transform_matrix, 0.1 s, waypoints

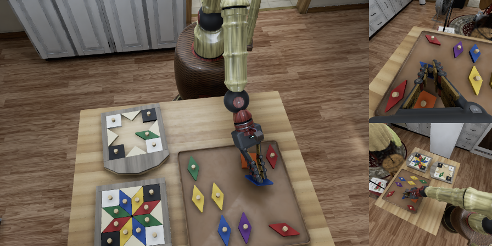R 738 221 76, 60 40 -69, 55 -83 0, 13. Base. Camera 1160 16 1025, -54 -7 -84, -11 99 -1
matrix: 0.575 0.554 0.601 0.738 0.386 -0.832 0.398 0.221 0.721 0.003 -0.693 0.076; gripper: 0.013
base: 0.000 0.000 0.000

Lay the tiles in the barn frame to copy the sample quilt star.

matrix: 0.590 0.368 0.719 0.704 0.240 -0.930 0.279 0.079 0.771 0.007 -0.637 0.113; gripper: 0.000
base: 0.000 0.001 0.000
